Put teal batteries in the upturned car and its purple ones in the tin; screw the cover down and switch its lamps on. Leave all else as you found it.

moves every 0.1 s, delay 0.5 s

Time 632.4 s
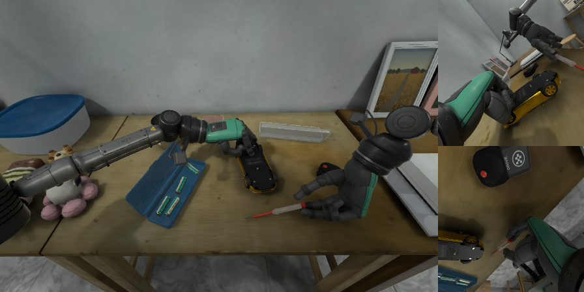C542 R542591306413549496549583472023t515528624i524566625m507566625r490540566l479539559e618525245 L519591343559580504420559495000t521456580i517450625m506456574r490460566l478461560e412558285 E505525

R500502503483513496500
R500502503483513496500
R500502504483513496500e488501514
R500501504483513496500e488500513
R500501504483513496500
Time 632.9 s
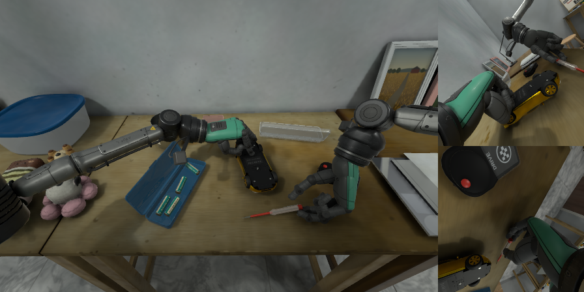C542 R541594308419558497548564440023t515528624i524566625m507566625r490540566l479539559e612524256 L519591343559581504420559495000t521456580i517450625m506456574r490460566l478461560e412557285 E505525

R500501503485512496500
R500502502490508498500
hold
hold
hold
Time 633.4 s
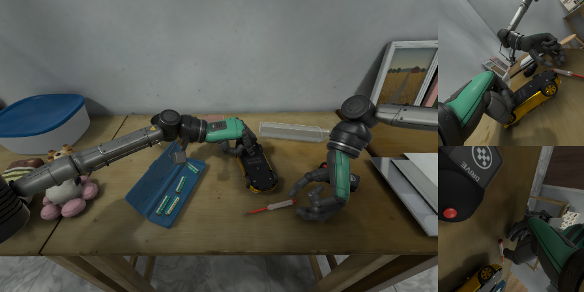C542 R541595310422563497535539415023t515528624i524566625m507566625r490540566l479539559e606525263 L519591343559581504420559495000t521456580i517450625m506456574r490460566l478461560e412558285 E505525

R503486500 L500496500
R506473500500499499500 L499490500
R508468502502495498500 L496480501
R507473503505489495500 L491473501i500499500
R507478506509480492500e488479506 L488468502i500501500
